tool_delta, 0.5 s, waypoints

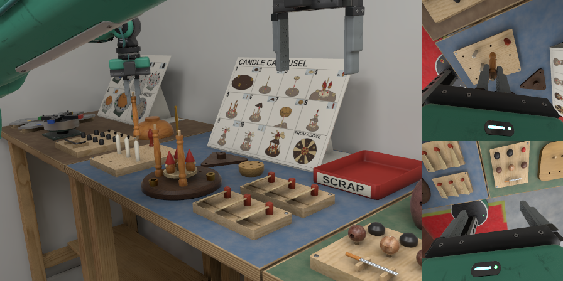R 142 58 639, 0 100 0, 62 0 -78, 110. L -235 191 1284, 0 100 0, 99 0 14, 15. Base. Camera 362, -1 24 97, 100 6 0

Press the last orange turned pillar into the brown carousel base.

R501501501500500500500 L384571461501500509485 B500500500
